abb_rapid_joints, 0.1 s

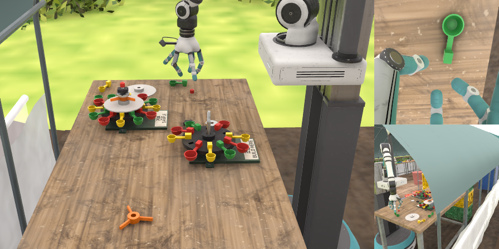R joints 32 29 123 1 28 115, 425 -227 72, 0 1 -100, -85 -53 -1, 44, tips 0 -30 146, 113 -37 129, 18 24 146, -18 24 146, -113 -37 129. Torso joints 725. Base. Camera 434 1507 722, 0 -89 -46, -100 1 -1
MoveAbsJ [32.2,28.9,123.0,0.9,28.1,115.3], vmax, fine, tool0;
g_MoveTo 43.5;
Set_thumb [0.0,-30.0,146.3];
Set_index [112.8,-36.5,129.1];
Set_middle [17.5,23.7,146.2];
Set_ring [-17.5,24.0,146.3];
Set_little [-113.1,-36.6,128.8];
Set_torso [725.0];
Set_base [0.0,0.0,0.0];

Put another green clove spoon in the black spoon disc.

MoveAbsJ [32.8,31.5,121.1,0.2,27.3,133.8], vmax, fine, tool0;
g_MoveTo 43.4;
Set_thumb [0.0,-30.0,146.0];
Set_index [113.0,-36.6,128.6];
Set_middle [17.1,23.4,146.2];
Set_ring [-17.0,23.8,146.3];
Set_little [-113.2,-36.6,128.7];
Set_base [0.0,0.1,0.0];
